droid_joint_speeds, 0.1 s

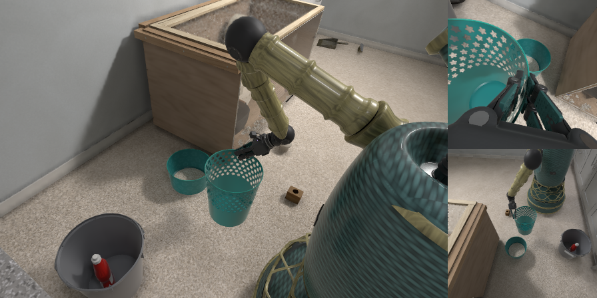R joints 114 -6 -30 132 -40 74 -157, 597 -353 316, 68 23 -70, 26 -96 -6, 7. Torso joints 165. Camera 225 480 1161, 36 -65 -67, -84 -54 7

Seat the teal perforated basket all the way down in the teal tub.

[0.47, -0.10, -0.07, 0.10, -0.11, -0.30, 0.35, 1.00, 0.007]
